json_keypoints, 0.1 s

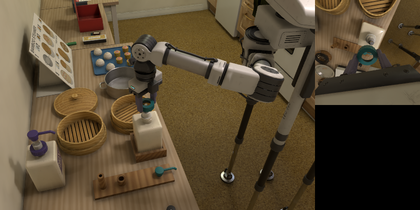R 701 183 1075, 0 0 -100, -77 -63 0, 53. Base. Camera 747 929 1745, -8 -74 -67, -99 12 0
{"arm": {"points": [700.8, 182.8, 1195.1, 729.0, 206.2, 1075.2, 672.6, 159.9, 1075.1]}, "base": [0.0, 0.0, 0.000]}

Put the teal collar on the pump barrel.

{"arm": {"points": [700.8, 173.7, 1193.1, 727.3, 195.7, 1073.2, 674.3, 152.3, 1073.1]}}
